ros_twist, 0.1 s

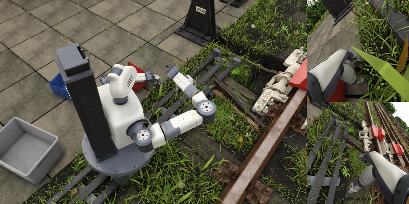R 515 79 374, 0 0 -100, 100 0 0, 96, tips 15 -12 123, 21 106 124, 4 106 125, -13 107 122, -28 104 102. L 524 481 17, 0 0 -100, -82 -58 0, 35, tips 15 -19 124, 24 -70 125, 7 -69 126, -10 -40 66, -21 -39 59. Base. Camera -180 -790 1560, 30 56 -77, 88 -48 -1

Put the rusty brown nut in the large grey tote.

right_twist: {linear: {x: 0.000, y: 0.000, z: 0.000}, angular: {x: 0.00, y: 0.00, z: 0.00}}
right_gripper: {position: 0.096}
right_thumb: {thumb_x: 0.000, thumb_y: 0.000, thumb_z: 0.000}
right_index: {index_x: 0.000, index_y: 0.000, index_z: 0.000}
right_middle: {middle_x: 0.000, middle_y: 0.000, middle_z: 0.000}
right_ring: {ring_x: 0.000, ring_y: 0.000, ring_z: 0.000}
right_little: {little_x: 0.000, little_y: 0.000, little_z: 0.000}
left_twist: {linear: {x: 0.000, y: 0.000, z: 0.000}, angular: {x: 0.00, y: 0.00, z: 0.00}}
left_gripper: {position: 0.018}
left_thumb: {thumb_x: 0.009, thumb_y: -0.094, thumb_z: -0.017}
left_index: {index_x: 0.000, index_y: 0.043, index_z: 0.001}
left_middle: {middle_x: -0.010, middle_y: 0.029, middle_z: -0.008}
left_ring: {ring_x: 0.000, ring_y: 0.000, ring_z: -0.024}
left_little: {little_x: -0.003, little_y: 0.000, little_z: -0.021}
cmd_vel: {linear: {x: 0.000, y: 0.000}, angular: {z: 0.00}}
